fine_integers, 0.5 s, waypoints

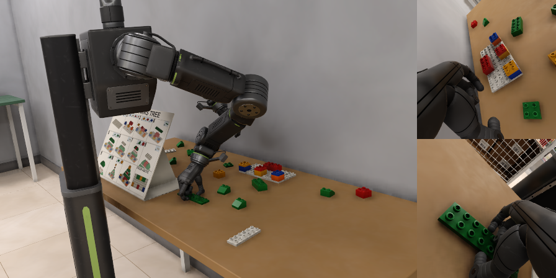R 220 -57 -3, 0 0 -100, -95 -32 0, 20, tips 14 16 90, 14 61 91, 5 37 63, -8 33 55, -18 33 50. L 477 180 111, 1 0 -100, -45 89 0, 28, tips 13 -11 90, 13 -67 92, 5 -37 63, -8 -34 55, -18 -33 50. Base. Camera -146 -1202 506, 35 90 -25, 92 -38 -8
22012,-5727,-318,-25463,18362,30,2042,1352,1580,8997,1431,6084,9051,548,3679,6266,-796,3326,5486,-1786,3274,4966,47668,17993,11100,-7223,30513,-46,2847,1291,-1085,9049,1293,-6712,9178,522,-3671,6253,-798,-3402,5541,-1797,-3285,5006,0,0,0

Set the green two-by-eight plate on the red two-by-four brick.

22135,-5755,-565,-25436,18333,-10,1715,1373,1806,8946,1488,5379,8962,548,3679,6065,-796,3326,5496,-1770,3276,4973,47698,17996,11087,-7223,30517,-38,2856,1229,-1111,9106,1301,-6751,9147,524,-3666,6187,-800,-3414,5545,-1785,-3285,5011,19,-5,-1
